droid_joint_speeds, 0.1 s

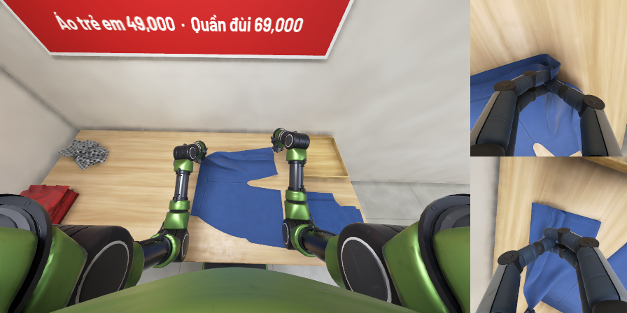R joints 4 8 109 19 -65 151, 614 -219 953, 27 0 -96, -88 -40 -24, 0, tips 0 2 139, 12 2 143, -12 2 143. L joints -1 3 104 17 -59 154, 582 185 883, 19 0 -98, 90 -40 18, 0, tips 0 6 141, 12 -7 144, -12 -6 144. Torso joints 657. Base. Head 0 57. Camera 103 0 1649, 54 0 -84, 0 -100 0

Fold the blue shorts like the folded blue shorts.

[0.02, -0.19, 0.30, 0.03, 0.05, -0.03, 1.00, 0.000, -0.228, 0.166, 0.000, 0.167, 0.120, 0.000, 0.187, 0.120, 0.00, -0.12, 0.18, 0.00, 0.06, -0.02, 1.00, 0.000, 0.000, 0.000, 0.000, 0.000, 0.000, 0.000, 0.000, 0.000, 0.000, 0.000, 0.000, 0.00, 0.00, 0.00]
